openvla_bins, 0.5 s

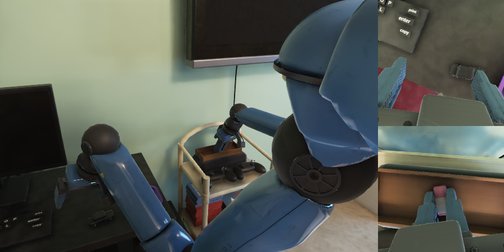R 135 102 1194, -28 69 67, 77 -26 58, 17. L -278 182 684, -43 67 60, 79 -4 61, 94. Camera 1282, 1 -91 -41

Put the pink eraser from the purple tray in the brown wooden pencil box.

128 126 127 128 128 128 86 128 128 128 128 128 128 255
